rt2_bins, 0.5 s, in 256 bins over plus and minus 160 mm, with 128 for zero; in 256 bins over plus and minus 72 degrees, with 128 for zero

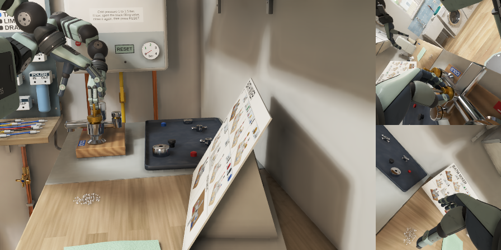R 402 -209 248, 0 0 -100, 100 0 0, 81, tips 13 -10 103, 18 89 104, 3 90 105, -11 90 102. L 346 175 133, 4 -2 -100, -8 100 -3, 15, tips 13 -25 105, 21 -52 105, 6 -54 106, -8 -37 46. Base. Camera 663 -1212 433, -1 97 -26, 100 0 -2

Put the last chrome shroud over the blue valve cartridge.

0 128 128 128 128 128 128 0 128 128 128 128 128 128 128 128 128 128 128 128 128 128 128 128 128 128 187 128 130 127 128 126 128 128 126 128 128 130 133 128 128 128
